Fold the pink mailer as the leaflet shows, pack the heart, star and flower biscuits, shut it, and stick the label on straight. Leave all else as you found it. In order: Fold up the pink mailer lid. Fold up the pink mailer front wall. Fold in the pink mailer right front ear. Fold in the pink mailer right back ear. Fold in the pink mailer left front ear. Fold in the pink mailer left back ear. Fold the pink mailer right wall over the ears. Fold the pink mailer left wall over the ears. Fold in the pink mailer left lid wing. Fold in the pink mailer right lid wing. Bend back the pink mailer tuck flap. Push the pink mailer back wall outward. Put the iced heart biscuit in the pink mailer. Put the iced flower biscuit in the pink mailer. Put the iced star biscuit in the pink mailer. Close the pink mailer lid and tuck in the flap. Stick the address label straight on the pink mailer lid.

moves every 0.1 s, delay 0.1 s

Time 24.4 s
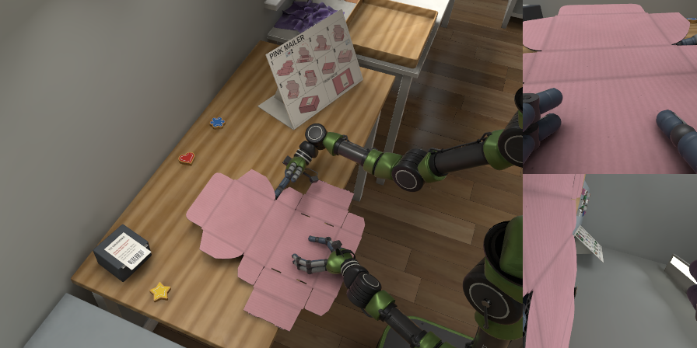C549 R519821523457488410542410492126t500422644i512574647m488574647e618796520 L537838477416523550553510584079t500548645i512452647m488451646e632816371

R520484498502491521500t500505502 Lm500501502
R522479497504487518500t500506503
R524476496506483515500t500507503
R526476494507480512500t500508503 Lm500501501
R528477493509479510500
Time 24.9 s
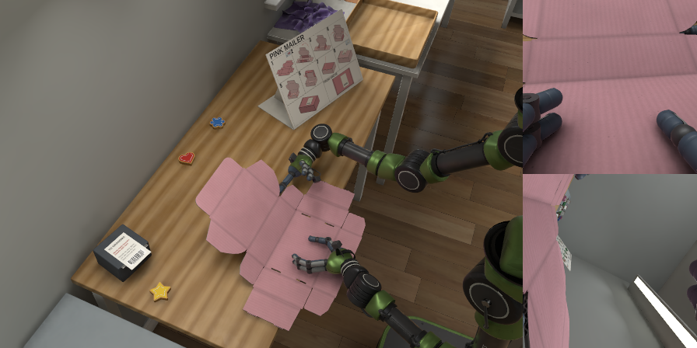C549 R527816522473481406565424497126t500422644i512574647m488574647e620796521 L537838477416523550553511584080t500549645i512452647m488452647e632816371

R530479489510481508500t500507503
R533482487511483507500
R535488483511486506500
R536493482511489506500t500507503
R536499481511492507500
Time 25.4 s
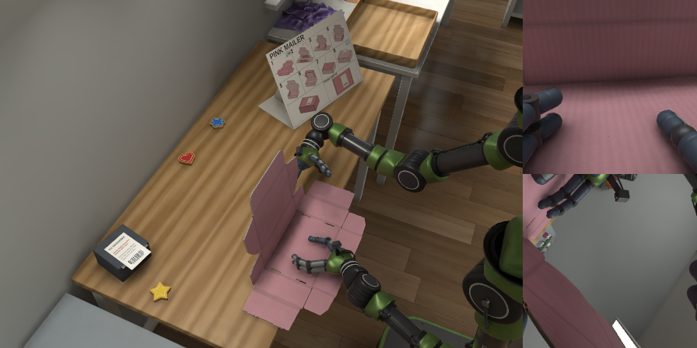C549 R540809519498492400573432504126t500425645i512574647m488574647e620797521 L537839477416523550553510584080t500549645i512452647m488452647e632816371

R535505480512495507500 Lt500501501m500502500
R533510480513496507500
R531513481513497506500t500503501
R527515482513497505500
R522515484512498503500 Lt500501500
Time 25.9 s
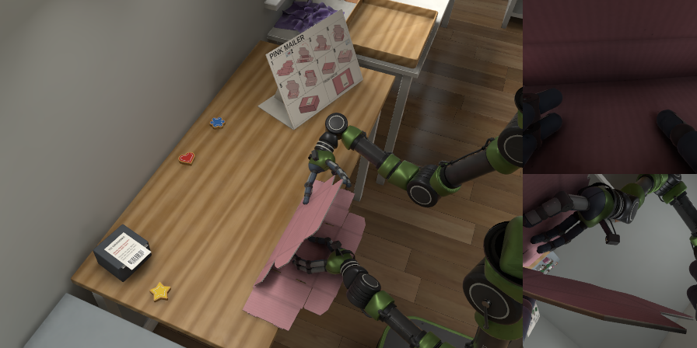C549 R553811512505509401579439498126t500427647i512574647m488574647e630806513 L537839477417523550553510584080t500549646i512452647m488452647e632816371

R515511489t500501501
R507506494t500501500
R497497502497500499500t500501500
R487491509492500498500t500501500 Lm500502500
R479486514488501496500 Lt500501499
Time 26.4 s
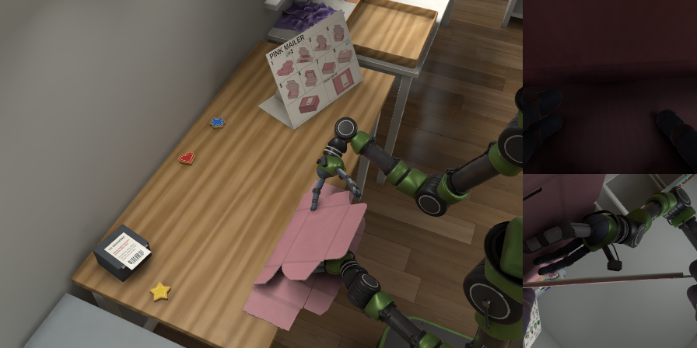C549 R559815508506520402582443494126t500426646i512574647m488574647e635809508 L537839477417523550553510584080t500549646i512452647m488452647e632816371

R474484517486501495500
R471485517486502493500t500499500
R469488517487503492500
R468493517489504492500t500498499
R467497517489506493500
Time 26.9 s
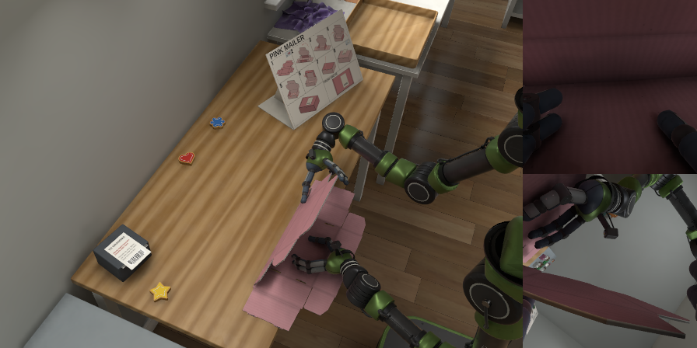C549 R549809514505502400577437503126t500426646i512574647m488574647e626803516 L536839477416523550553510584080t500549645i512452647m488452646e632816371

R467503517489509494500
R467508516489512494500t500499500
R468513514490515494500t500499500 Lt500501501
R470515512491517492500
R474517509494518491500
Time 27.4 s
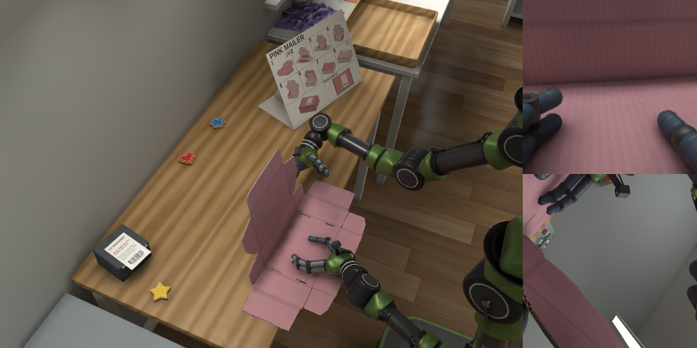C549 R536810520493487401572430504126t500424645i512574647m488574647e618795522 L536839477416523550553510584080t500549645i512452647m488452646e632816371

R479515507496516491500t500501500
R486511505497512493500 Lt500501500
Lm500503501
hold
hold
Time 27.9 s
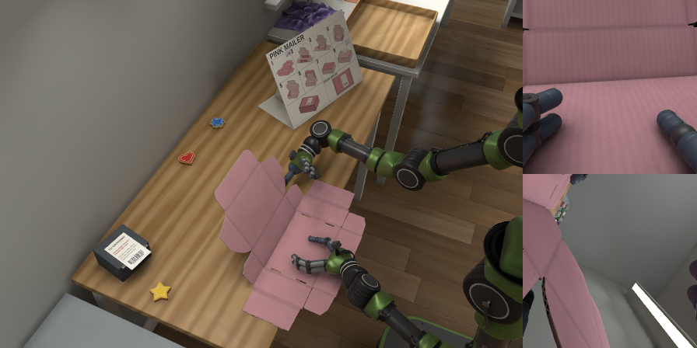C549 R527815523473482405564423496126t500425645i512574647m488574647e619796522 L536839477417523550553510584080t500549646i512452647m488452646e632816371

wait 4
R499500499
hold
hold
R500500500
hold
hold
R505500511502500497500t500509500i500492500m500492500
R509500524503501495500t500512500i500488500m500488500
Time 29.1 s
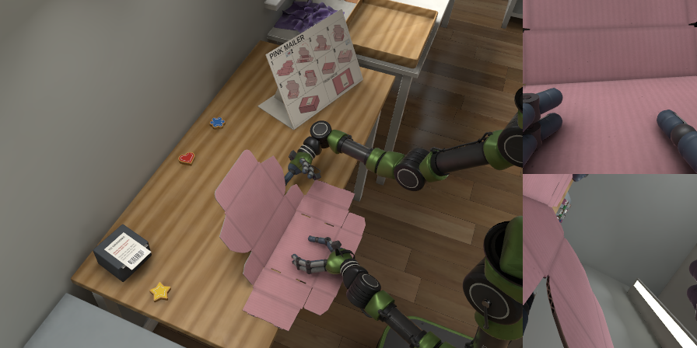C549 R527816524472482406564423496126t500425645i512574647m488574647e619796522 L537839477416523550553510584080t500549646i512452647m488452647e632816371

R515500541504502491500t500511500i500489500m500489500
R520500551504503488500t500511499i500490499m500490499 L500504500
R528500553506504486500t500511500i500489500m500489500 L499495499499501497500
R536501546507506484500t500511500i500489500m500489500 L497487499497500495500t500500499
R546501527508509484500t500503500i500498500m500498500 L494484500494500490500
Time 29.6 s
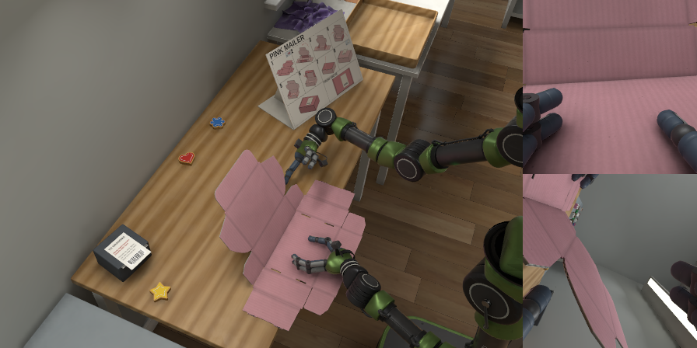C549 R532816538468490406554417490097t500442645i512557647m488557647e620792529 L536839477417524550553510584080t500549646i512452647m488452647e632816371

R555500506507512484500t500513500i500491500m500491500 L493485502491500485500m500501500
R557500488506512488500t500501500i500500499m500500499 L492490502489500481500t500500501m500498500
R554500478503511492500t500512500i500491500m500491500 L491494503487500479500t500500501
R550501474501509495500t500498500i500499500m500499500 L490496503487499478500
R548501471499507497500 L489497504486499478500
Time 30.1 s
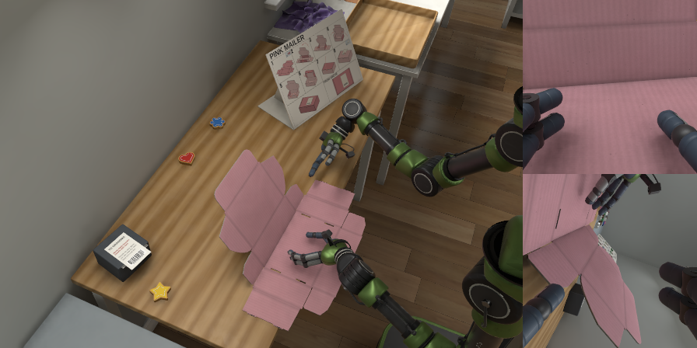C549 R551817543454506412535410475079t500453646i512549646m488549646e637805520 L534835479424545547556509583079t500550646i512452647m488453647e627817377

R553501468498506498500 L490497505486499478500
R560501463496506498500 L490497505487500478500
R565501461495506498500 L490497504487500478500
R567502459493505498500 L490497504487500478500
R565505460492504498500 L490497505487500478500
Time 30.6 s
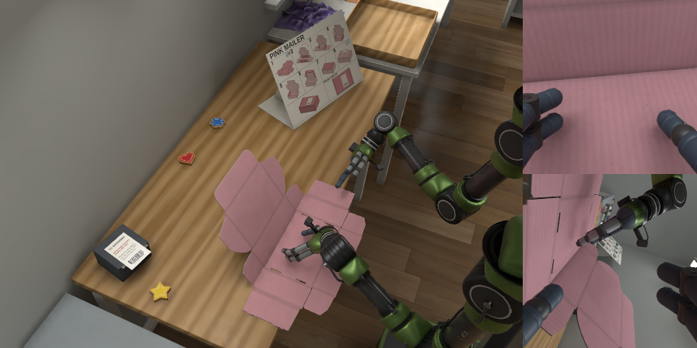C549 R573818531445506417528408474079t500451646i512547647m488547647e654815502 L530835480441572536558506582080t500549646i512452647m488453647e614817390

R560511464490503498500 L490497505487500478500
R545524473490501498500 L490497505487500479500
R528537483489498498500 L491498505488500482500
R513547491489496498500 L494504503492500487500
R504550494490496498500 L497510502
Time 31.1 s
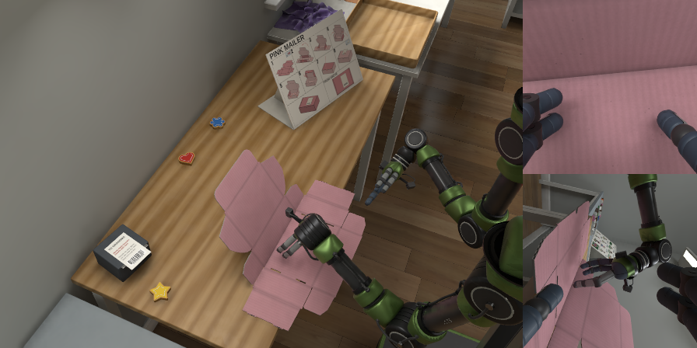C549 R594824519442498419524404485079t500451646i512548647m488548647e666818484 L527834482465591522559503581080t500549646i512452647m488453647e597812403

R495540485492497498500 L500515500
R486526472493498498500 L501516499
R480512460495498497500 L501513498
R476504455496499497500
R474500454496499497500
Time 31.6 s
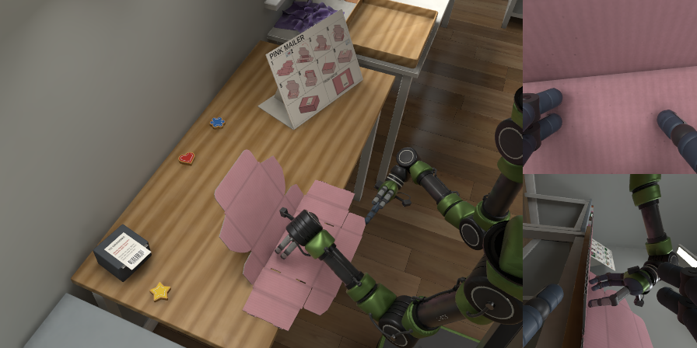C549 R592838512445490417522402498079t500451646i512547647m488548647e667817482 L526837483470594518559503581080t500549646i512452647m488452646e595811405

R474498455496500497500 Lm500500501
R477493461496500497500 L501510498
R480488469
R485479480499502496500
R489472488501503495500
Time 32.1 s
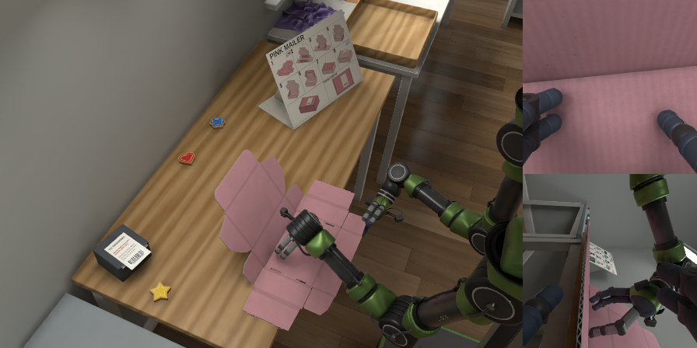C549 R582837496446488417518402503079t500451646i512548647m488548647e671817477 L526838483470594518559503581080t500549646i512452647m488452646e594811405

R491467494502505494500
R491464498504507494500 Lt500499500
R487464500506509494500
R482466502508510494500t500504500 Lm500501502
R476470504510510495500t500506500
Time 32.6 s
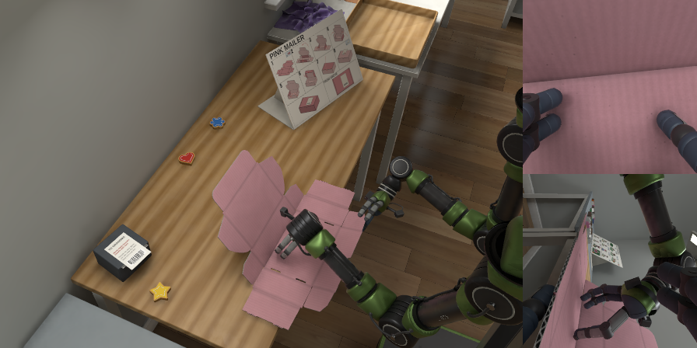C549 R578825493439496421510401498084t500447645i512548647m488548647e674817475 L526837483470594519559503581080t500549645i512452647m488451646e594811405

R471475507512509497500t500507500
R466481508514508498500t500508500
R463488509516507498500 Lm500502502
R463495508517505498500t500507501
R465500507518504498500t500507501 Lt500501500
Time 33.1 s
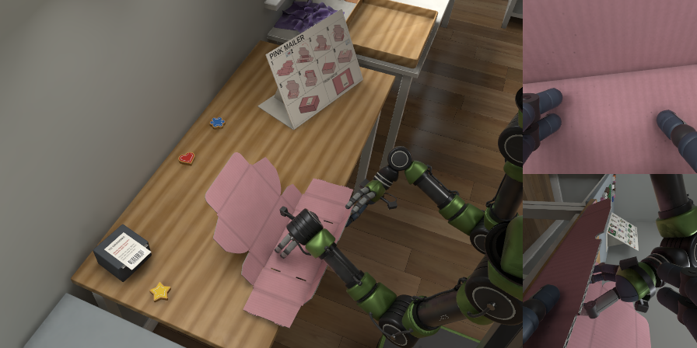C549 R568817495431512429502402481082t500449645i512548647m488548647e671817479 L525837483469593518559503581080t500549645i512452647m488451646e594811406

R469506505517503497500t500506501 Lt500501500
R474509504515502497500 Lm500504502
R482508502511501498500
R490504501t500499500 Lm500507502
R502498500498500502500t500496500 Lm500508502
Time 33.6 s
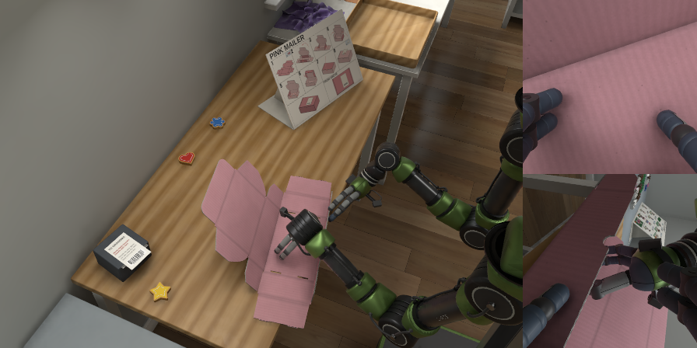C549 R557819497429529436497408462073t500457646i512548647m488548647e665818484 L525837483469593518559504581081t500549645i512452647m488448647e594811406

R512493498491499503500t500494500 Lm500509501
R521491496486498505500t500494500
R527491495484498505500t500495500 Lm500510501
R531495493484497505500t500497500 Lm500511501
R532500492487496505500t500499500
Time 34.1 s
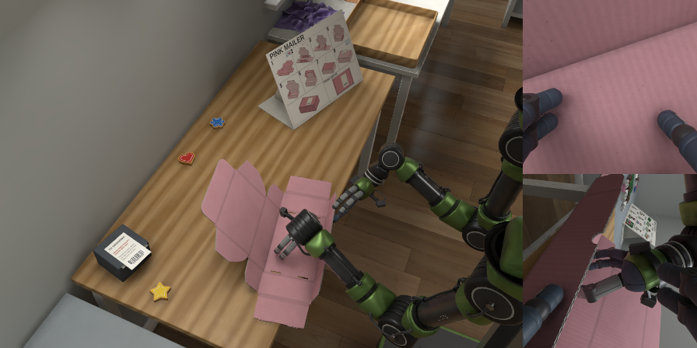C549 R563817496429519432500404473080t500450646i512548647m488548647e669817481 L525837483469594518559504581082t500549645i512452647m488448647e594811405

R531505491496495503500 Lm500512501
R528509491506495502500t500501500
R523510492513495501500 Lm500513501
R517509493515496500500t500501500 Lm500514501
R511507495511498500500t500501500
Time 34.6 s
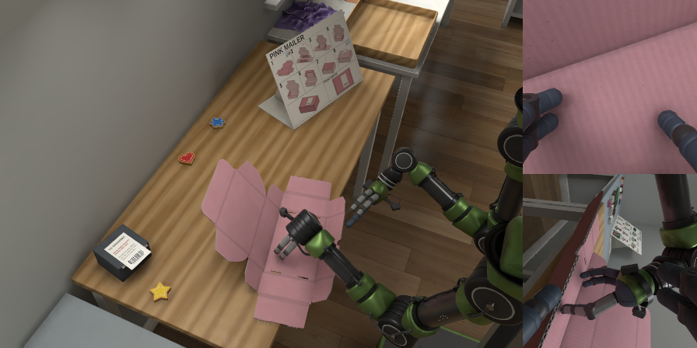C549 R574819493433517428505404473081t500450646i512548647m488548647e676817475 L525838483469594518559504581082t500550645i512452647m488449647e594811405

R506504497507499500500 Lt500499501m500515501
hold
Lm500516501
Lm500516500
Lt500498500m500517500
